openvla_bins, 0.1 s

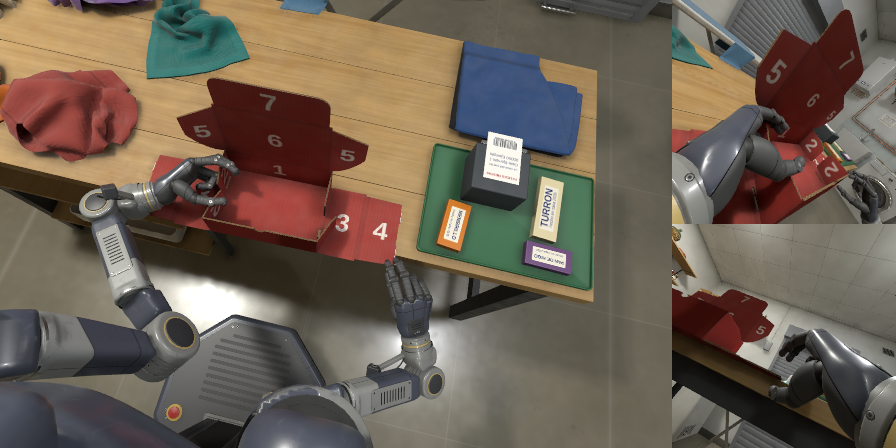R 115 100 841, -26 -84 47, 0 -49 -87, 50, tips 15 15 124, 24 80 125, 6 80 125, -10 41 64, -21 38 58. L -223 -73 813, 95 30 10, -28 94 -19, 52, tips 27 -18 124, 24 -85 125, 10 -86 125, -10 -41 65, -21 -40 58. Base. Camera 1610, 5 -32 -95

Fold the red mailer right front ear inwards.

121 122 120 118 130 127 159 128 128 128 128 128 128 128 128 128 128 128 128 128 128 128 128 128 128 128 128 128 162 128 128 128 128 128 128 128 128 128 128 128 128 128 128 128 128 128 128
